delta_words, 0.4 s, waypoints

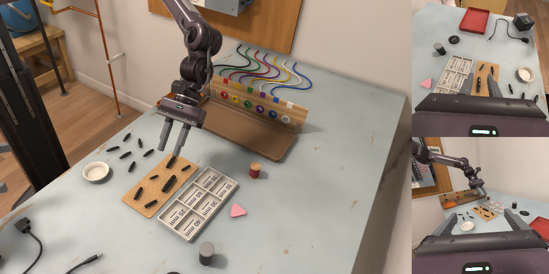R -411 488 422, 92 8 38, 38 -1 -93, 110. L -76 540 537, -31 71 -63, -90 0 44, 32. Camera 1455, 2 68 73, 100 -3 0

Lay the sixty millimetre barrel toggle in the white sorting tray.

R down 1 tipaway 0 L down 89
